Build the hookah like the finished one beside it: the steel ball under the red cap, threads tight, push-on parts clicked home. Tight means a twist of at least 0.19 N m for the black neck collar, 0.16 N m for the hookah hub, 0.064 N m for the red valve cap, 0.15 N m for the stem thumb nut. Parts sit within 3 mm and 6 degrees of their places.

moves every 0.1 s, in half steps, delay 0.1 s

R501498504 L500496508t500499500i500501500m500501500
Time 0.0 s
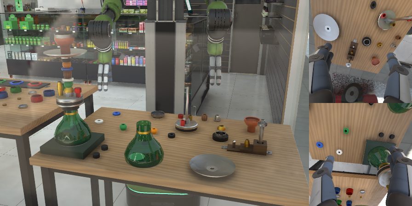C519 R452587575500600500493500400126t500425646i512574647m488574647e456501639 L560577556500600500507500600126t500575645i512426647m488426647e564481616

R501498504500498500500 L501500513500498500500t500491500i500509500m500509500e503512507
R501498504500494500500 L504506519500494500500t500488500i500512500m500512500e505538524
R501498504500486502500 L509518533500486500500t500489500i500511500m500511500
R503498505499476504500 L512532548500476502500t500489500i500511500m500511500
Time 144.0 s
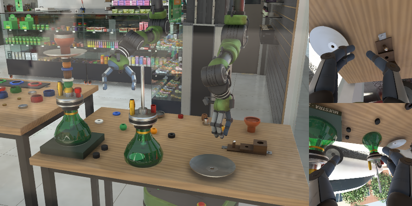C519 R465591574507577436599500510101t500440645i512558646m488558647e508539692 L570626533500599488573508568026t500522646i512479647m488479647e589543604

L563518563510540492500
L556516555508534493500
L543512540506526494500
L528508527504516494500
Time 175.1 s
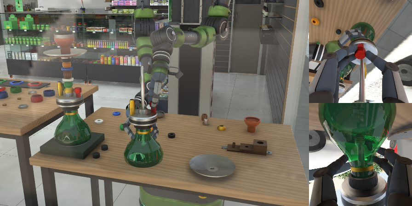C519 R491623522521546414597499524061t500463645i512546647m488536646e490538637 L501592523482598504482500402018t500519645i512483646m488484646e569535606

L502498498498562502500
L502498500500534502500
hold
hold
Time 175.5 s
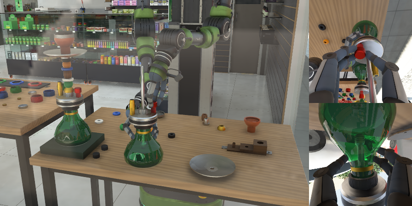C519 R491623522521546414597499524060t500463645i512546647m488536646e490538637 L501592523483598508456499410018t500518645i512483646m488484647e570535604

L502498500500500500500
hold
hold
L502498502500498500500t500494498i500505498m500505498
L502498502500492500500t500501500i500501500m500501500
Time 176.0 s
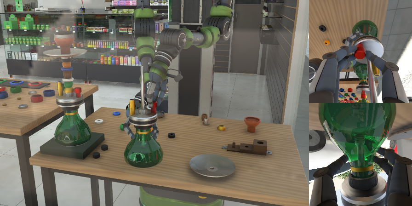C519 R491623522521546414597499524060t500463645i512546647m488536646e490538637 L501592523483598508455499411018t500518645i512483646m488484647e570535604

L502498502502470500500t500502500i500499500m500499500
Rt500532491 L504498504502442500500t500503500i500498500m500498500
L504498504502416500500t500504500i500496500m500497500
L502500506500398500500m500497500
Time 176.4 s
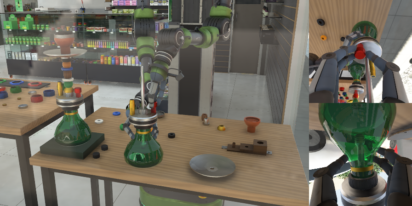C519 R491623522521546414597499524061t500463645i512546647m488536646e490538637 L502592523481598503488501401025t500522645i512480647m488480647e570535606

L500498504498388500500i500497500m500496500
L500498504498384500500i500498500
L500496502498384500500
L500496502498384500500
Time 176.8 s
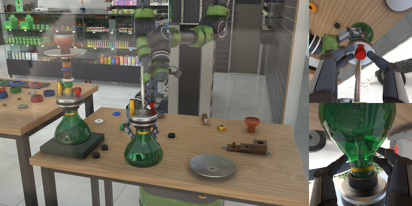C519 R491623522521546414597499524061t500463645i512546647m488536646e490538637 L502592523483598492545501411029t500524645i512478647m488477647e564533605

L500496502498392498500
L500496504498406498500
L500496502498438498500
hold
